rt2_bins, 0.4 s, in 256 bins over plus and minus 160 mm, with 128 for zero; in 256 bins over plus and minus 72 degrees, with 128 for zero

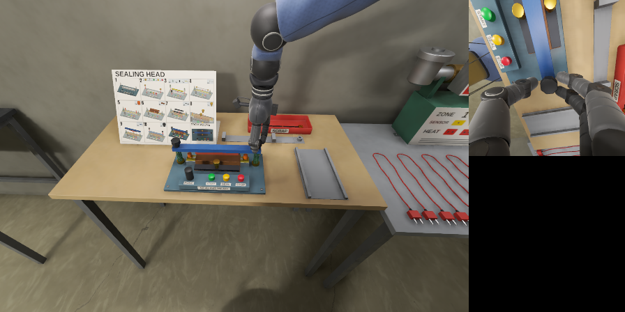R 671 -126 121, -1 0 -100, 93 -37 -1, 33, tips 0 -28 177, 15 27 178, -15 27 178. Base. Head -4 43. Camera 138 -10 573, 72 -5 -69, -7 -100 0

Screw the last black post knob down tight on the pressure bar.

0 128 128 128 128 127 125 235 128 132 128 128 125 128 128 124 128 128 128 128 128 128
